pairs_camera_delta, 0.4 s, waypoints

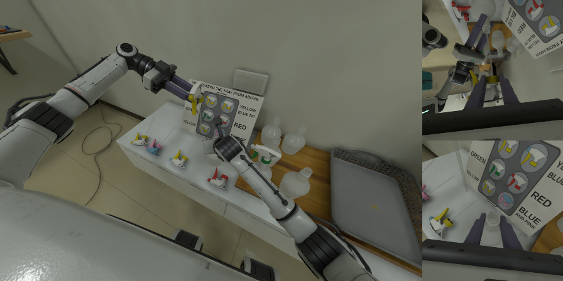R 20 9 647, -11 -5 99, 99 -11 10, 37. L -48 -149 495, 86 49 12, 32 -71 63, 32. Base. Camera 995, 0 -67 -74

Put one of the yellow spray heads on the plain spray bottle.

R: position x=+0 y=+1 z=+1 rotation rx=+0.0 ry=+0.1 rz=-0.1 grip=+38 | L: position x=+0 y=+0 z=+0 grip=-10 | base forward=+0 left=+0 turn_left=+0.0
